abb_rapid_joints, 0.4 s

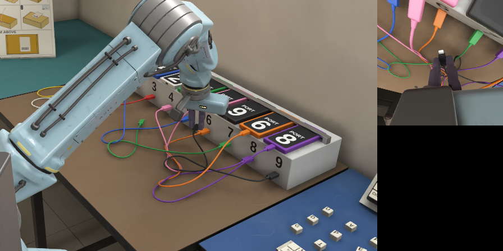R joints 62 48 43 89 -53 56 -7, 551 -344 83, 17 -4 -99, -27 -96 -1, 11. Torso joints 458. Base. Camera -579 -297 679, 88 -3 -47, 0 -100 6
MoveAbsJ [62.0,48.3,43.1,88.9,-53.1,56.0,-6.7], vmax, fine, tool0;
g_MoveTo 11.0;
Set_torso [458.2];
Set_base [0.0,0.0,0.0];

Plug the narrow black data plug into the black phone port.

MoveAbsJ [60.3,47.3,39.4,87.9,-53.8,54.8,9.2], vmax, fine, tool0;
g_MoveTo 0.0;
Set_torso [459.1];
